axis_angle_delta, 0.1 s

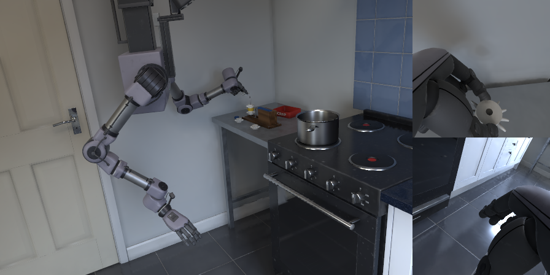R 117 -285 597, 31 9 -95, 66 -74 15, 96, tips 15 -12 123, 26 105 124, 5 106 125, -16 106 122, -40 102 103. L 497 587 1003, 67 22 -71, 42 -90 12, 17, tips 14 -23 125, 22 -65 126, 5 -45 66, -12 -42 58, -27 -39 53. Camera 246 -1554 1476, -1 94 -33, 99 -3 -10

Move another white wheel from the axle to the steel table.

right position: -0.1 0.0 0.0; rotation: -0.15 0.44 -0.89 0.1
left position: -0.2 0.5 -4.0; rotation: 0.44 0.04 0.90 1.2; gripper: 0.2; thumb: 0.1 -0.8 -0.1; index: -0.1 0.8 -0.2; middle: 0.0 0.0 0.0; ring: 0.0 0.0 0.0; little: 0.0 0.0 0.0
